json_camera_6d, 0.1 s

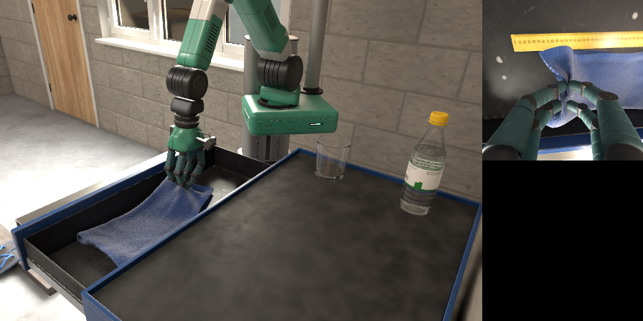R -141 50 957, -7 91 40, -61 28 -74, 1, tips 18 -1 146, 18 17 147, -18 13 147, -18 -5 147. Camera 572, 2 -89 -45
{"arm": {"position": [-0.141, 0.050, 0.957], "rotation": [0.792, 0.293, -0.536, -0.607, 0.279, -0.744], "gripper": 0.001, "thumb": [0.018, -0.001, 0.146], "index": [0.018, 0.017, 0.147], "middle": [-0.018, 0.013, 0.147], "ring": [-0.018, -0.005, 0.147]}}

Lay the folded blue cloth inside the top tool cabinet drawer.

{"arm": {"position": [-0.126, 0.066, 0.988], "rotation": [0.792, 0.294, -0.535, -0.609, 0.312, -0.729], "gripper": 0.000, "thumb": [0.018, 0.027, 0.126], "index": [0.018, -0.026, 0.119], "middle": [-0.018, -0.029, 0.118], "ring": [-0.018, 0.035, 0.116]}}
